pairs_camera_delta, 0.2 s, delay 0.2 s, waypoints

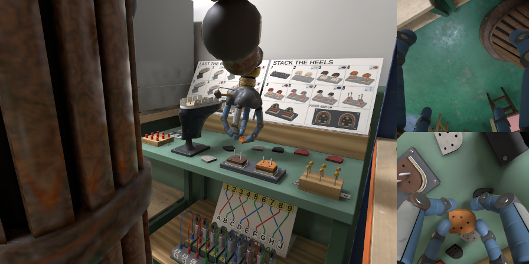R 154 9 880, -11 96 24, 45 -17 88, 48, tips 0 -27 177, 29 0 177, 6 40 180, -40 -6 180. L -452 -175 795, 0 96 27, 95 8 -29, 195, tips 0 110 179, 110 0 179, 0 -110 179, -110 0 179. Base. Camera 321, 0 -96 -27

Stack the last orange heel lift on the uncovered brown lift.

R: position x=-15 y=-1 z=-33 rotation rx=-0.1 ry=+15.8 rz=+4.8 grip=-15 thumb thumb_x=+0 thumb_y=+0 thumb_z=+0 index index_x=+1 index_y=+0 index_z=+0 middle middle_x=-6 middle_y=-9 middle_z=-3 ring ring_x=+9 ring_y=+6 ring_z=-3 | L: position x=+0 y=+0 z=+0 rotation rx=-0.2 ry=-0.1 rz=+0.2 thumb thumb_x=+0 thumb_y=+0 thumb_z=+0 index index_x=+0 index_y=+0 index_z=+0 middle middle_x=+0 middle_y=+0 middle_z=+0 | base forward=+0 left=+0 turn_left=+0.0
